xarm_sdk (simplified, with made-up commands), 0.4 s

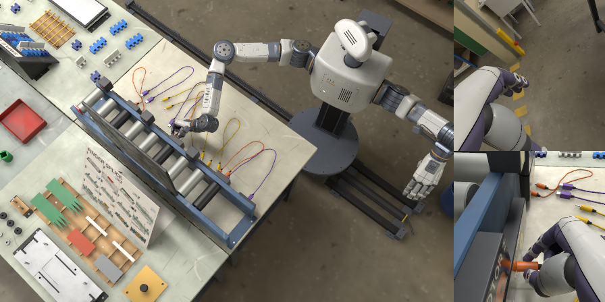R 631 -550 59, 55 -21 -81, -35 -94 0, 0, tips 7 41 122, 15 62 126, 6 45 63, -10 43 56, -22 42 51. L 447 399 418, 0 0 -100, -100 0 0, 96, tips 15 12 123, 21 -106 124, 4 -106 125, -13 -107 122, -28 -104 102. Base. Camera 1171 133 1880, -31 -22 -93, -52 85 -3
right.set_servo_cartesian([630.9, -549.8, 58.6, -179.9, -36.1, -20.7])
right.set_gripper_position(0)
right.move_thumb(7.1, 41.4, 122.2)
right.move_index(15.5, 61.8, 126.3)
right.move_middle(6.4, 45.1, 62.9)
right.move_ring(-10.4, 42.6, 56.0)
right.move_little(-22.1, 42.1, 50.9)
left.set_servo_cartesian([447.1, 399.0, 418.3, -179.9, 0.0, -89.9])
left.set_gripper_position(850)
left.move_thumb(15.1, 12.0, 123.1)
left.move_index(21.1, -105.7, 124.2)
left.move_middle(4.0, -106.2, 125.3)
left.move_ring(-12.5, -106.9, 121.5)
left.move_little(-28.1, -104.4, 102.2)
base.move(0.0, 0.0, 0.0)

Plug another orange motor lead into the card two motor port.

right.set_servo_cartesian([629.6, -550.4, 59.6, -179.9, -36.1, -20.7])
right.set_gripper_position(4)
right.move_thumb(7.4, 37.9, 122.4)
right.move_index(15.3, 64.8, 126.5)
right.move_middle(6.3, 44.6, 63.0)
right.move_ring(-10.2, 42.1, 56.0)
right.move_little(-21.4, 41.3, 50.8)
left.set_servo_cartesian([450.7, 398.9, 417.2, -180.0, 0.0, -89.9])
base.move(0.0, 0.1, 0.1)
